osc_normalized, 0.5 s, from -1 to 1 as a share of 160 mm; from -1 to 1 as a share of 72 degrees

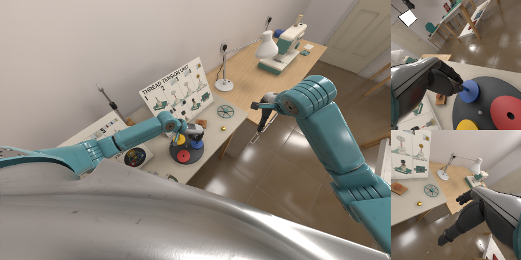R 456 -123 1143, 0 0 -100, 100 0 0, 96, tips 15 -12 123, 21 106 124, 4 106 125. L 404 113 929, 5 -6 -100, -56 82 -8, 0, tips 15 -39 125, 24 -54 126, 6 -54 125. Base. Head 17 58. Camera 89 21 1532, 51 16 -84, 30 -95 0

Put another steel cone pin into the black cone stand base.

[0.000, 0.000, 0.000, 0.000, 0.000, 0.000, -1.00, 0.000, 0.000, 0.000, 0.000, 0.000, 0.000, 0.000, 0.000, 0.000, 0.000, 0.003, -0.064, 0.000, 0.000, 0.000, 0.99, 0.006, -0.040, -0.019, 0.000, 0.022, -0.011, 0.001, 0.017, -0.011, 0.000, 0.000, 0.000, 0.000, 0.000]
